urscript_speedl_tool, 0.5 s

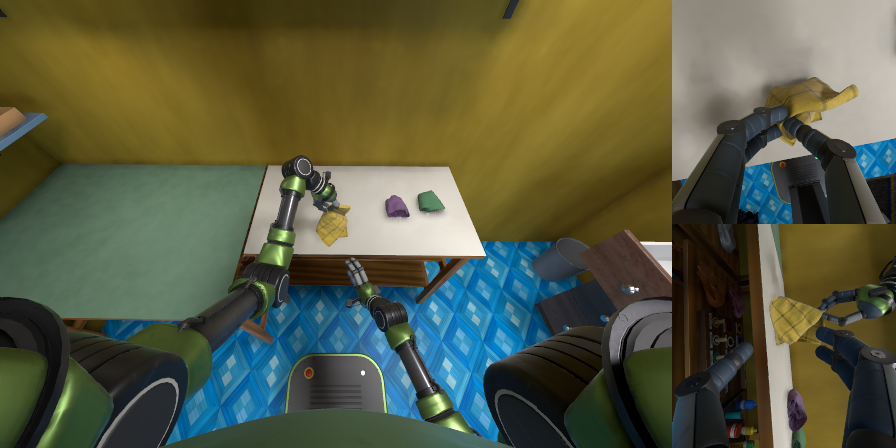R 52 775 351, -48 6 88, 0 -100 7, 69, tips 0 -44 146, 12 43 147, -12 43 146. L -34 676 562, 7 97 23, 96 0 -29, 0, tips 0 8 145, 12 -5 147, -12 -7 146. Base. Head 0 54. Camera 814, 0 81 58, 100 0 0

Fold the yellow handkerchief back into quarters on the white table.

speedl(in_tool([0.002, 0.090, -0.006, 0.00, 0.00, 0.00]), a=5) # right
rq_move(114) # right
set_thumb([0.000, 0.000, 0.000]) # right
set_index([0.000, 0.000, 0.000]) # right
set_middle([0.000, 0.000, 0.000]) # right
speedl(in_tool([0.022, 0.000, -0.087, 0.00, 0.00, 0.00]), a=5) # left
rq_move(255) # left
set_thumb([0.000, 0.000, 0.000]) # left
set_index([0.000, 0.000, 0.000]) # left
set_middle([0.000, 0.000, 0.000]) # left
set_base([0.000, 0.000, 0.000])
set_head([0.00, 0.00])
